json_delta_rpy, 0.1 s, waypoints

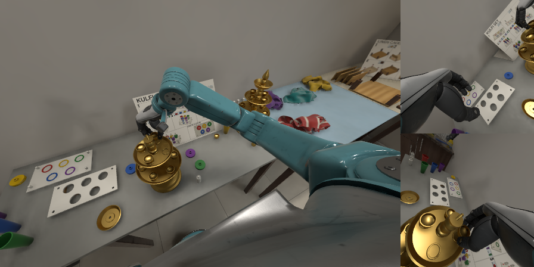R 461 -21 257, 0 0 -100, 71 70 0, 23, tips 15 29 124, 24 67 126, 7 66 125. L 408 354 337, 0 0 -100, -98 20 0, 42, tips 15 -18 124, 24 -75 126, 6 -75 125. Base. Head -26 49. Camera 115 -34 617, 59 -28 -75, -43 -90 0

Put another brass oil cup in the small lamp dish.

{"right": {"position": {"x": -0.6, "y": -1.8, "z": -8.1}, "grip": 0.09, "thumb": {"thumb_x": 0.7, "thumb_y": 9.9, "thumb_z": -2.4}, "index": {"index_x": -0.7, "index_y": -4.7, "index_z": -1.1}, "middle": {"middle_x": -0.2, "middle_y": -3.9, "middle_z": -1.5}}, "left": {"position": {"x": 0.0, "y": 0.1, "z": 0.0}, "grip": 0.44, "thumb": {"thumb_x": -0.4, "thumb_y": 0.9, "thumb_z": 0.0}, "index": {"index_x": 0.0, "index_y": 0.1, "index_z": 0.0}}, "base": {"forward": 0.0, "left": 0.1, "turn_left": 0.0}, "head": {"pan": 1.0, "tilt": 0.0}}
